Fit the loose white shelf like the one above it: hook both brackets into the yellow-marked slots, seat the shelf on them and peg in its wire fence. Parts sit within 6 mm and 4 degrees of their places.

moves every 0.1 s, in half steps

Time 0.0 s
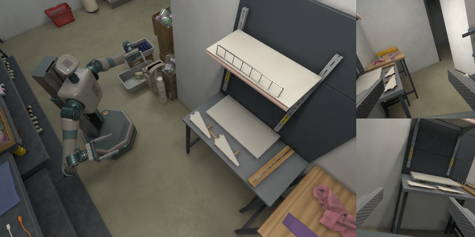C559 R386786378589507545546492412128e279851354 L414769531543510410410516459128e366830639

R497498501 L497498501
R497496501 L499496502
R497492501e500494500 L499492502e500494500
R499484502e500486500 L499486502e500488500
R499476502e500478500 L497476501e500480500
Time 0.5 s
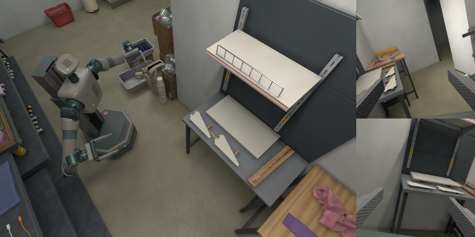C559 R386785378589507545546492412128e279850354 L414768531543510410410516459128e366829639

R499468502e500470500 L497470501e501472498
R497462501e500462500 L497462501e501464498
R497454501e500456500 L497454501e501458498
R497448501e501450498 L497448501e503450499
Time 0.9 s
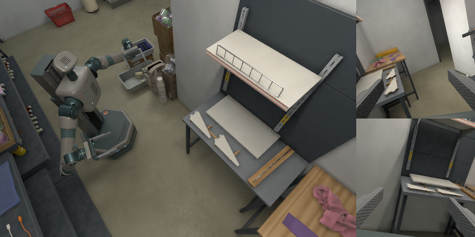C559 R386779378589507545546492412128e279844354 L414762531543510410410516459128e366822639

R497440501e503444495 L499440502e504444500
R500440500e503444495 L499440502e504444500
R500442500e502446497 L499444502e503446499
R499446502e501448498 L497448501e501448498
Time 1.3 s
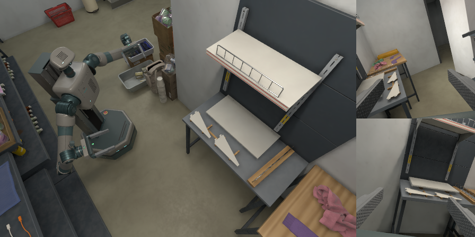C559 R386769378589507545546492412128e280833353 L414752531543510410410516459128e367812639

R497448501e500450500 L497450501e500450500
R497448501e500450500 L497448501e500452500
R497450501e500450500 L497450501e501452498
R497448501e500450500 L497448501e501452498
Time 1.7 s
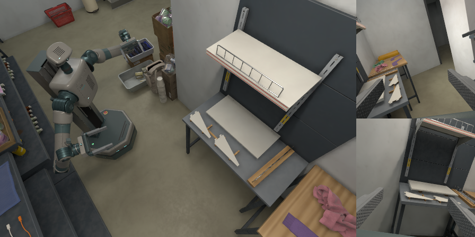C559 R386758378589507545546492412128e280824353 L414741531543510410410516459128e367803639

R497446501e500450500 L497448501e501450498
R497444501e501448498 L497446501e501448498
R499448502e500450500 L497448501e500450500
R499452502e499452502 L499450502e498452499
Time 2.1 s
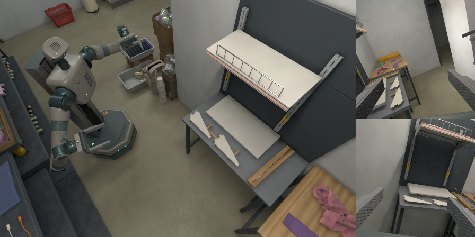C559 R386749378589507545546492412128e280814353 L414732531543510410410516459128e367793639

R499450502e500450500 L499450502e500452500
R497448501e500452500 L499450502e501452498
R497450501e500452500 L497450501e501452498
R497448501e501450498 L497448501e501450498
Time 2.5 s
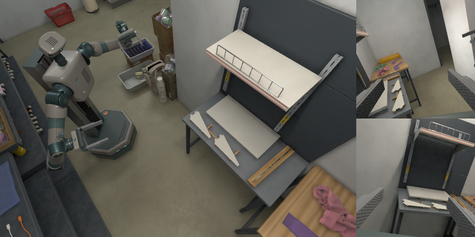C559 R386740378589507545546492412128e279806353 L414723531543510410410516459128e367784639

R497448501e501450498 L497448501e501452498
R497448501e501450498 L497450501e501452498
R497450501e502452501 L497452501e501454498
R497452501e501454503 L497452501e498454499
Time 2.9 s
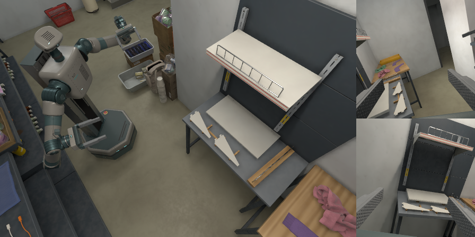C559 R386732378589507545546492412128e280796353 L414715531543510410410516459128e367775639

R499448502e502450501 L497448501e500452500
R499446502e501448498 L499446502e501448498
R497448501e500448500 L499448502e501450498
R497448501e500450500 L499448502e500450500
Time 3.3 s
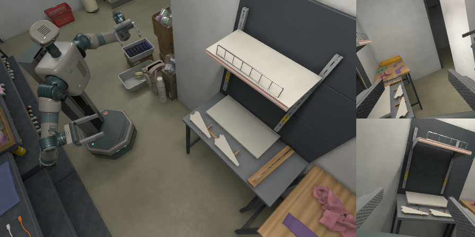C559 R386721378589507545546492412128e280787353 L414705531543510410410516459128e367766639

R497448501e500450500 L496448502e500450500
R496446502e501448498 L496448502e501450498
R496448502e501450498 L497448501e501452498
R497450501e500450500 L497450501e501452498
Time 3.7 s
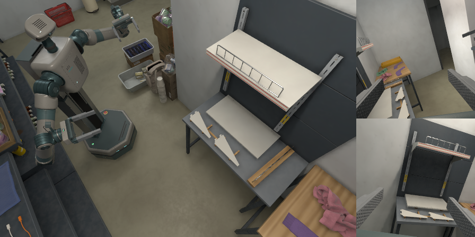C559 R386713378589507545546492412128e280778353 L414697531543510410410516459128e367757639

R499452502e500452500 L497450501e500454500
R499450502e500452500 L497450501e501452498
R497448501e502450501 L497450501e501452498
R497446501e502448501 L497448501e501450498
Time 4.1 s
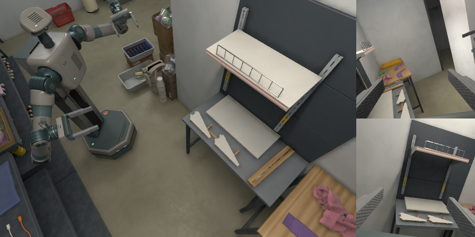C559 R386703378589507545546492412128e279769353 L414686531543510410410516459128e367748639

R497446501e500448500 L496446502e500450500
R497448501e500448500 L496446502e500450500
R497448501e500450500 L499450502e500452500
R497452501e501454503 L499454502e498456499
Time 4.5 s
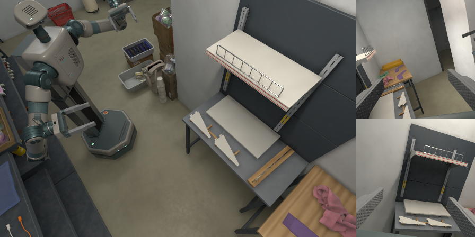C559 R386694378589507545546492412128e279760353 L414677531543510410410516459128e367738639

R497458501e499458506 L497460501e494460499
R498466503e499466506 L497466501e497468498
R498474503e498474503 L496472502e498476499
R497482501e500484500 L496482502e501484498
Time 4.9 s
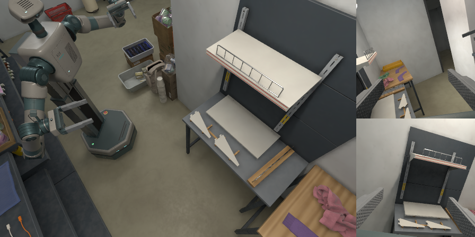C559 R386688378589507545546492412128e279753354 L414671531543510410410516459128e366732639

hold
R497494501 L499494502
L499496502
hold
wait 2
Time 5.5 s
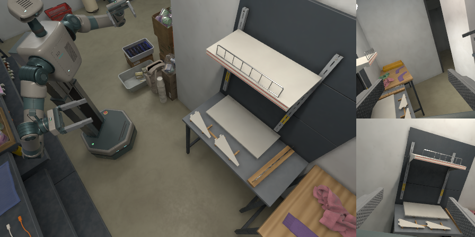C559 R386687378589507545546492412128e279752354 L414670531543510410410516459128e366731639

B501497502
B503493504
B504488506
L499498494 B506484507
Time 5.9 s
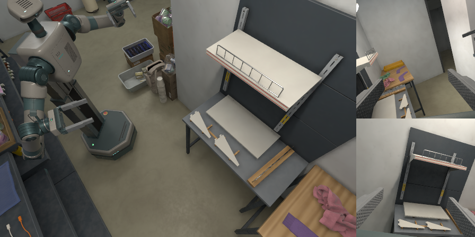C559 R387686377588507546547491412128e281752351 L414670531544510411411516458128e365731637

B508480509
B509477512
B510474514
B511470515
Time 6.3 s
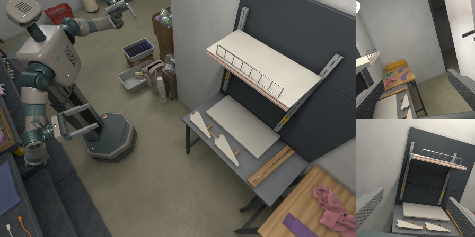C559 R394687370587507549550492414128e289752340 L415670524547510412412516455128e363731629

B513466517
B515463519
B516459521
B517456522
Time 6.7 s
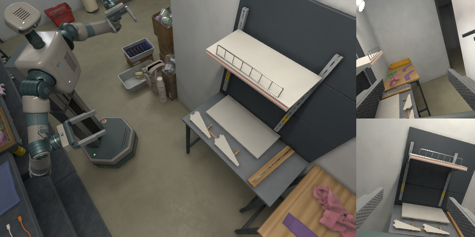C559 R406686359584507554555492417128e302752324 L418670515552510415415516450128e360731616

B518453524
B520451525
B521448527
B522445528
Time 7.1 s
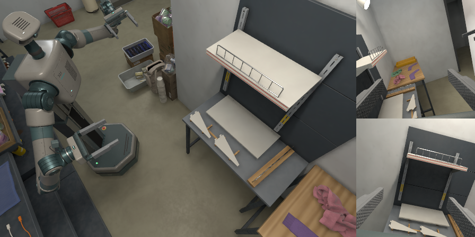C559 R422686347579507561561492421128e321752303 L422670502558510419419516444128e356731599

B523443529
B524441530
B525439532
B525437533
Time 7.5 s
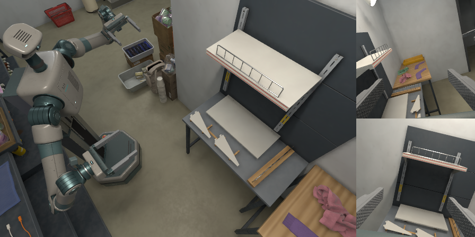C559 R442686333573507568568492427128e346752281 L428670488565510425425516436128e353731579

B526435533
B526434533
B527433534
B528432535
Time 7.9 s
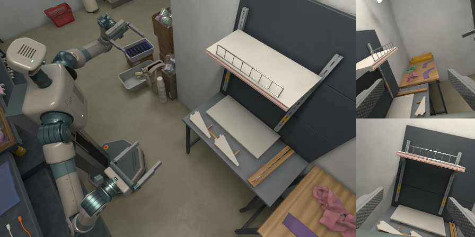C559 R467686320566507575575492435128e376752258 L436670473573510432432516429128e353731555

B528431536
B528431536
B528431535
B528431535
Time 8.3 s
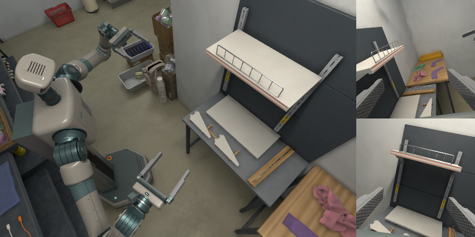C559 R494687309557507582582492443128e411752238 L447670458580510441440516422128e355731531

B528431535
B528432535
B528432535
B527433535
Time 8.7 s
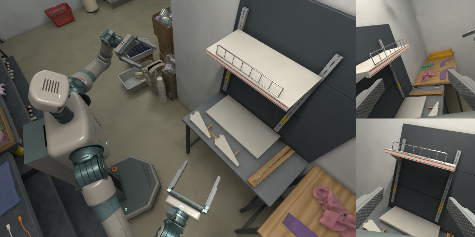C559 R522687301548507587588492452128e447752222 L459670444586510450449516416128e359731507

B527434534
B526436533
B526437532
B525438532
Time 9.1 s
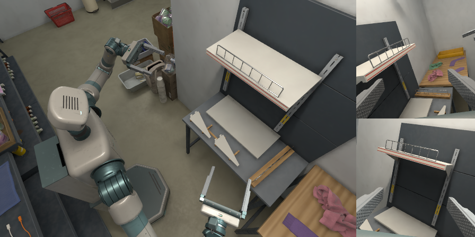C559 R549687297539507592592492462128e482752210 L472670432590510459457516411128e366731485

B524440531
B522443529
B522446528
B521448527
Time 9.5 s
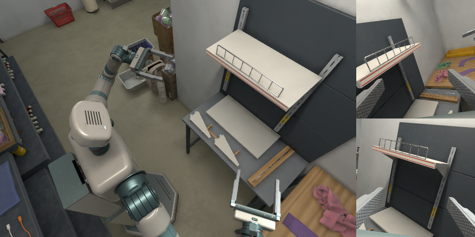C559 R573687295530507595595492470128e515752203 L484670423594510467466516407128e374731465

B520450525
B518453524
B517456523
B516459521
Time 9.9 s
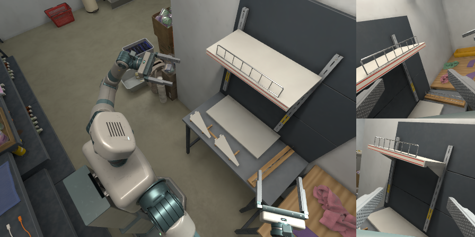C559 R591687296524507597597492477128e541752199 L493670417596510473472516405128e381731450

B515462519
B513466517
B512470515
B510474514
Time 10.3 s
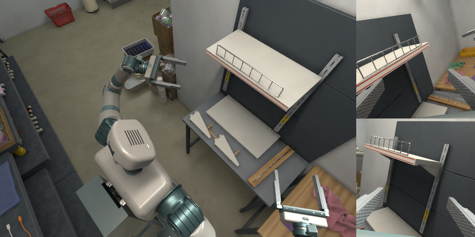C559 R606687297518507598598492482128e561752198 L502670413597510479477516404128e388731440

B509477512
B507480510
B506484508
B504489506
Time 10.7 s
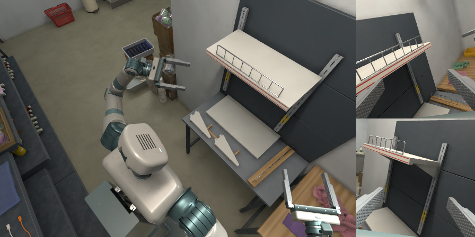C559 R615687298515507599599492486128e573752197 L507670410598510482481516403128e392731434

B503493504
B501496502
hold
hold
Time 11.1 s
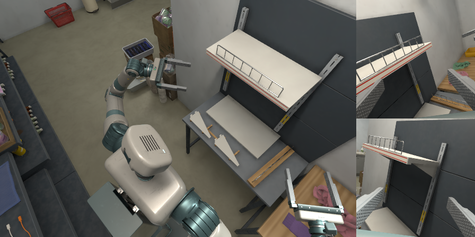C559 R617687298514507599599492487128e575752197 L508670410598510483482516403128e392731432

hold
hold
R496480507492494502496 L504506500488506500497
R490458517485486505489 L510514504478512498492
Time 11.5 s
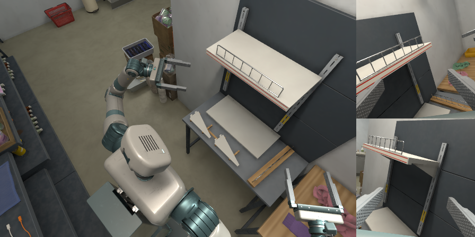C559 R617686299513508599599492488124e576750197 L508670410598510482481515403127e393731432

R484432534477478507500 L516524505463520499500
R480420549473472509490 L519528507455524496495
R478420562479470511500 L518530509451524496500
R478432571489470514500 L517528510451522496500
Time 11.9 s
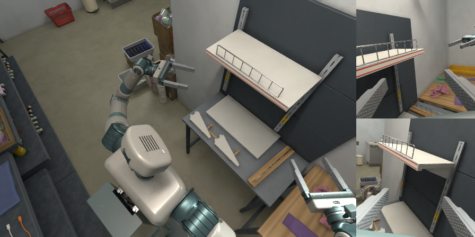C559 R615675305498522598600496502107e592721192 L511674411595503469469493405115e399743428

R477450580503474518490 L515528509448522496495
R476478593520480524500e519422500 L517528510444522496500
R472510603536488529493e516506524 L519532512439520496495
R472540603545498530500e509584539 L521532515437518496500
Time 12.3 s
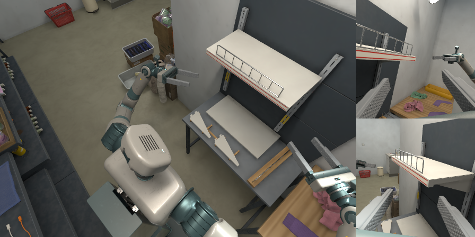C559 R610668324479514597598510519090e596704192 L515681413589486457455460420105e406755421

R470558599544506527493e504624554 L523534516437516496495
R470566594539510524500e498628557 L522534518436512498500
R467568592535512519495 L521534520436508498495
R467572592528514515500 L520538521434506500500
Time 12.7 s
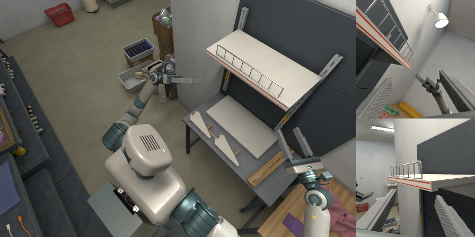C559 R606679342484487598596520519078e597725201 L520687417585467459448433447095e411768411

R467572588519514512494 L520540521436504501494
R470566580512512507500 L520538521441500504500
R472562572507510504495 L520536521446498504493
R472562565504508500500 L521538520450496505500
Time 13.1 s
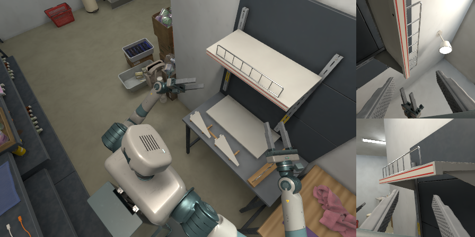C559 R602692357493477597596524513067e599731210 L524694421585455473449417477082e410775401

R475562560499508497500 L521542520454494507500
R474566557497506493494e533472546 L521546520454492507493
R475578560491506488500e529482553 L523560524449490511500e466508475
R469596563486506484494e526496561 L529578525444486515492e449494492
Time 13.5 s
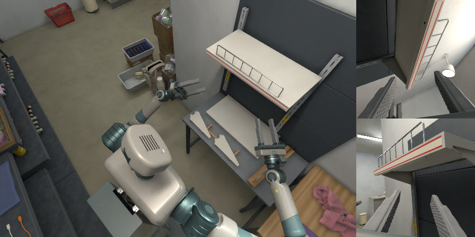C559 R598705368496478597597521509061e605726218 L529703425588454491454411502075e406779395

R469598558483506478500e525488558 L529588525447484517500e430466523
R471598548481504474500e522484551 L524588522455482517500
R470598538479502469493e521480546 L521594520459482517492e420396596
R469608528476500462500e522474541 L516608519463476522500e443396597
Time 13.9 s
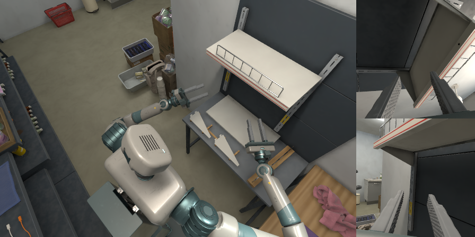C559 R593723378497489599600506504048e609724227 L535719429592464513461411526059e393768403

R465620519474500454494 L514626520466470528493
R464626506474500447500 L509638515472464534500
R463626496476500440494 L504638505477460538492
R460624485478500437500 L498636496484456542500
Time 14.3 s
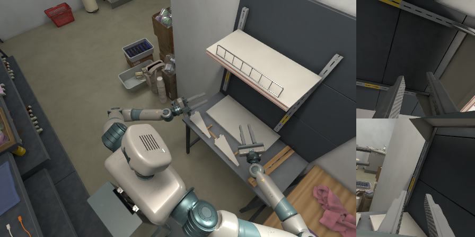C559 R587746380496505600597475505036e612721234 L537743432591486538471411536044e391759413

R455622477480500436495 L488634488490454543493e555538487
R453618469485500437500 L481630481494450544500e565560463
R454614465489500434495 L473626474500448542493e574578440
R453612457491498434500 L466620467504446543500
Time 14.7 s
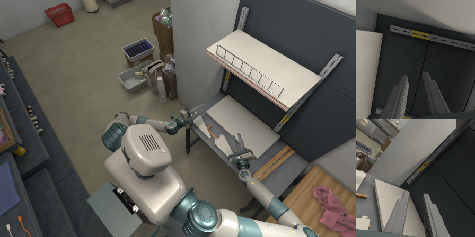C559 R580765377500515599582443508026e612723239 L535765429579508561483407533030e401768407

R454608453494496433495 L457616462510446541493
R454606448498496435500e479554511 L452608456514446539500
R454602446502494436495 L447604453517448537494
R455600444504492437500 L444598449521450534500e565562390
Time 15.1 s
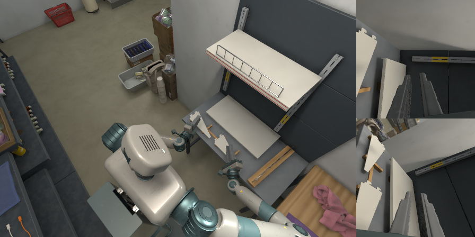C559 R571788367506516599547412512016e608733241 L526789421547520586500402522017e413784388

R458594446503490441500 L446588450522454530497e561550401
R466574456503492453500 L456568457519462523500e552534419
R476552466504494467500 L466548467513472517500
R485528482502496482500 L480524483
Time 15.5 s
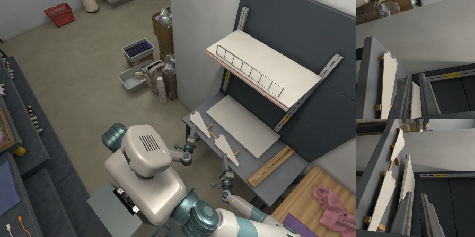C559 R565802358505512599517402511016e604742240 L518802413522514597512401511014e422791372

R493510493500498493497 L490510494502494504500
R497500501498500499497
hold
hold
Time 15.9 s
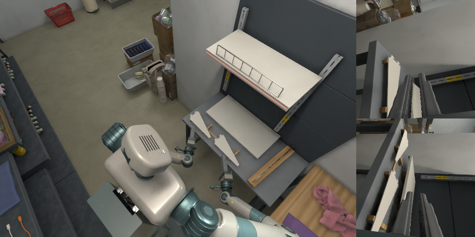C559 R564804358505512599513402511013e603743240 L517804413519513597514402511014e423791371

hold
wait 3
R496496500 L496498500
hold
L496498500
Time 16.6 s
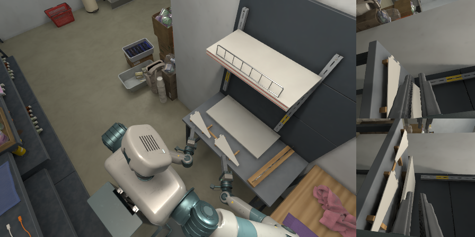C559 R564804357505512599514402511013e603743240 L517804413519513597514402511014e423791371

R497498501
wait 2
R498518508 L498518508
R498542518 L499544516
R498574529e480544549 L504574528
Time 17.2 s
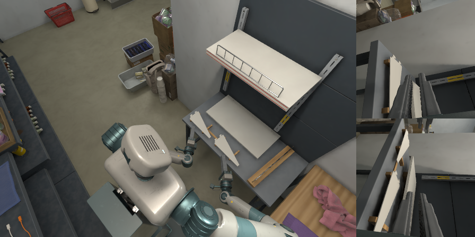C559 R564806358505512599514402511013e602745242 L517805413519513597514402511014e423791371

R499592539e471556562 L506594536
R500594549e465556568 L507594546
R500580557e465550565 L507580554
R502552555e473534559 L507550554
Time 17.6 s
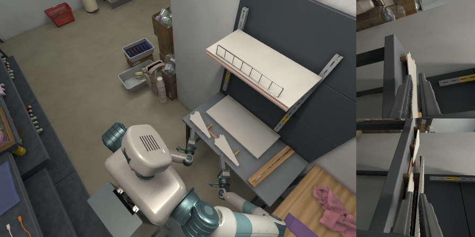C559 R564823368505511599514402511013e597754254 L519823422519513597514401510014e426791371

R499528551 L508526552
R501510548 L507510546
R500504547 L508504545
R501502545 L506502544
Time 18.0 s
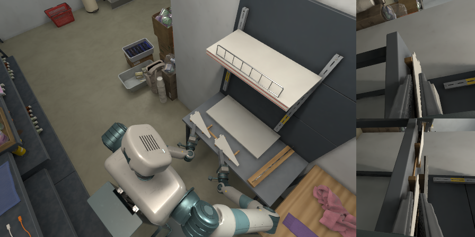C559 R565827377505512599514402511013e594758261 L521827431519513597514401510014e428790375

R501502545 L506502544
R502502543 L505502541
R500500538501500498500 L506500536501500498500
R500498523508500491500 L504498524507500493500
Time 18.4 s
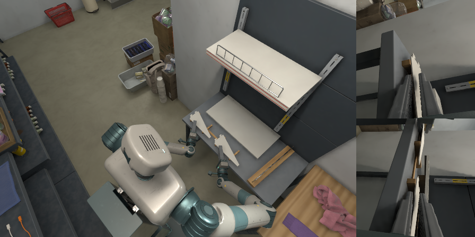C559 R565828385505512599513402511013e592759267 L522828439519513597513401510014e430789378

R498496511515500483500 L501496510513500482500
R500496500517500480500 L500494500515500479500
R498494499514500481500 L498494499514500481500
L498496499509500489500
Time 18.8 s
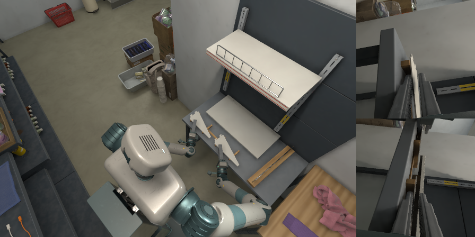C559 R565827386505502600503400502013e589762269 L523827440520503598502400502014e432789377

R498498499504500493500
hold
R498498499500500500487 L498498499500500500486
hold
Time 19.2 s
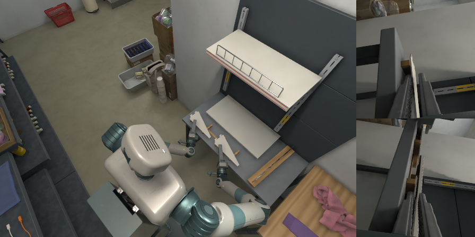C559 R565827386505500600500400500002e588763270 L523827440520501598501400500003e433789377

hold
hold
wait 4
L500496500
R499496497
